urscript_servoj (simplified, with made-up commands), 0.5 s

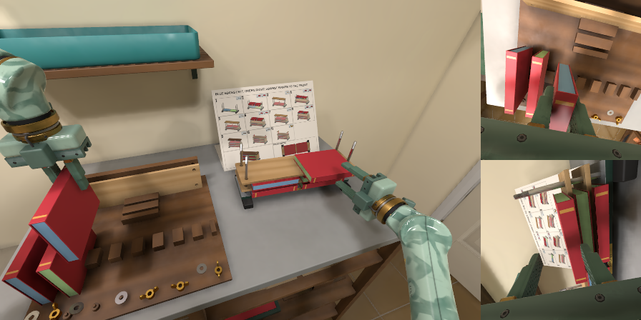R joints 32 1 0 87 76 -52 -131, 666 -118 125, 78 62 -7, -6 -3 -100, 56. L joints 107 92 -82 119 -131 133 14, 347 448 215, -1 0 -100, 56 -83 0, 22. Torso joints 311. Base. Head 18 37. Camera 159 27 511, 76 24 -60, 31 -95 0
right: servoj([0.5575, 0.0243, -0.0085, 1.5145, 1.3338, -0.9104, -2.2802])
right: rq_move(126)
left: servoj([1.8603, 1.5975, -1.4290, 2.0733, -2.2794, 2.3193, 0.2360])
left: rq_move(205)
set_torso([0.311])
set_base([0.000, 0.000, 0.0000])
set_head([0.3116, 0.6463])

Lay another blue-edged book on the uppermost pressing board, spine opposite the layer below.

right: servoj([0.6012, -0.1097, -0.0198, 1.4692, 1.0104, -0.7486, -2.2000])
left: servoj([1.8823, 1.5725, -1.3822, 2.0503, -2.3310, 2.4404, 0.1646])
left: rq_move(255)
set_base([0.000, 0.000, -0.0001])
set_head([0.3142, 0.6464])
